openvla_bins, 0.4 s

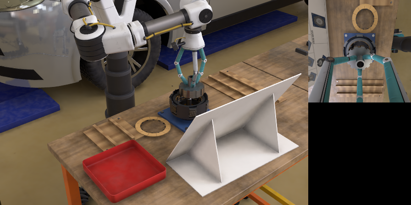R 138 -73 1556, 2 85 53, -13 -52 84, 23, tips 0 -16 198, 16 9 199, -16 10 200. Base. Camera 906, -3 -85 -53

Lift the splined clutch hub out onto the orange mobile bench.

182 105 162 128 128 128 12 128 128 128 128 129 128 128 128 128 128 128 128
